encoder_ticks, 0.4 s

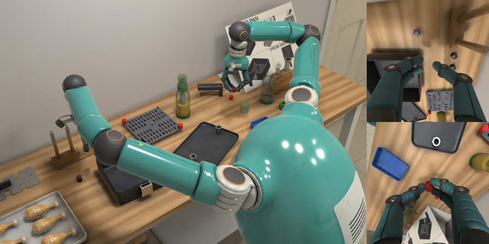R joints 112 97 -56 127 119 -102 44, 361 -279 165, 0 0 -100, 95 30 0, 9, tips 0 -13 145, 12 12 146, -12 13 146. L joints 126 58 -93 61 -70 93 5, 630 245 120, 0 1 -100, 91 -42 -1, 18, tips 0 18 146, 12 -17 146, -12 -17 146. Torso joints 404. Base. Camera -287 895 1068, 47 -62 -63, -80 -60 -2
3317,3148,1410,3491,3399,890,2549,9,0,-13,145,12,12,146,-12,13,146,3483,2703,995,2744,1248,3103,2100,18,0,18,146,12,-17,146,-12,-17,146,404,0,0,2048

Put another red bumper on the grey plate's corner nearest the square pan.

3349,2872,1334,3379,3290,920,2685,0,0,-4,141,12,6,144,-12,5,143,3482,2703,995,2744,1248,3102,2100,18,0,18,146,12,-16,146,-12,-17,146,404,0,0,2048
